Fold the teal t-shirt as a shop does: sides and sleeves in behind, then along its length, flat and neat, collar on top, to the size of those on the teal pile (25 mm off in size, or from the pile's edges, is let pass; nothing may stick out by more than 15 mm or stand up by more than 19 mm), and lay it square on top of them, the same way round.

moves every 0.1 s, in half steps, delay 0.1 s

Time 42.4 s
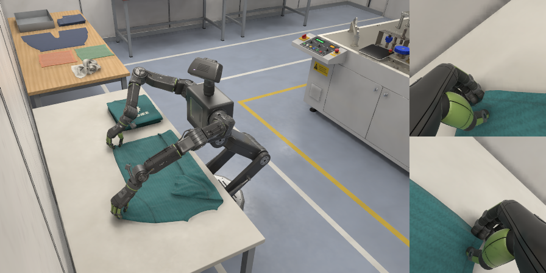C536 R377815659498600499412497453019t515527624i521562625m504561626r488561622l472563609e403745746 L407815535497600498583503555016t515471625i521439626m504441626r488439621l472438609e492743581

Rt500505500i500495500m500495500r500495500l500495500 Lt500492499i500506500m500506500r500505500l500505500
Rt500506500i500495500m500494500r500495500l500495500 Lt500492499i500506499m500506499r500505500l501505500
Rt501506500i500495500m500494500r500495500l500495500 L502506502i500506499m500506499r500505500l501505500
Rt501507500i500494500m500494500r500494500l500495500 Lt500494500i500506500m500506500r500505500l500505500
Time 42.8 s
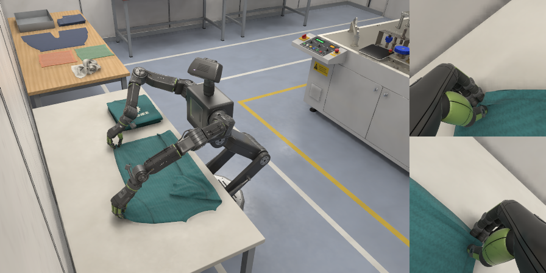C536 R377815659498600499412497453009t514532625i521557626m504554626r488555622l472556609e403745746 L407816534497600498583503555002t515464625i521446626m504448626r488445622l472444609e492743581

Rt500507499i500494499m500494499r500494500l500495500 Lt501498500r500505500l500505500
Rt500504499i500494499m500495499l500496500 L502508502t501493498m500502499r500505500
Rt501508498i500496499m500497499 Lt503476491i498512495m501507496
Rt503524491i499489495m501493496 Lt505461481i497519491m501511494
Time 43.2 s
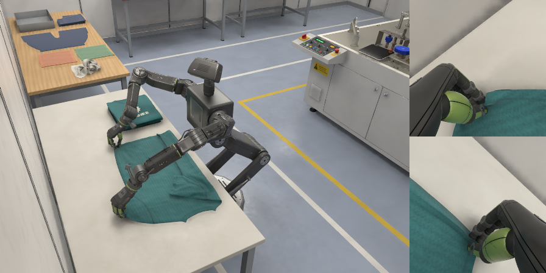C536 R377815659498600499412497453002t515534625i521552626m504550626r488548622l472550609e403745746 L406815534497600498583504555000t514464626i522450626m504452626r487451622l472450609e492743581

Rt505538482i498481491m501489494 Lt507455475i497524488m501513493
Rt506543476i497478488m501487492
L502506502
Lt507456475
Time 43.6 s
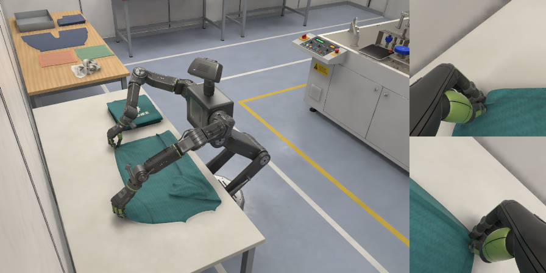C536 R377815659497600499412497453000t515538624i521551626m503549626r488547622l472549609e403745746 L406816534497600498583504555000t514461625i522450625m505451626r487453622l472451609e492743581

Ri497477488
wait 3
R502500504 L504496502500502500500
R502494504500500502500 L506482502
R504486504498502504500 L508460503498504502500m501514492
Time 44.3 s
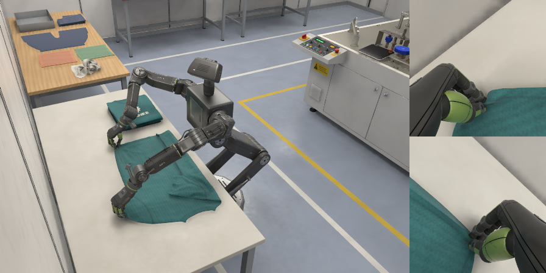C536 R377815659497600499412497453000t515538624i521552626m504549626r488547622l472549609e403745746 L407815535497600498584503555000t514461625i522450626m505451626r487453622l472451609e493743581

R506478506496502504500 L511444507
R508474505496500504500 L515440511498504502500
R506476506498500504500 L517442511498504502500
R508480505498500504500 L521446510498504504500
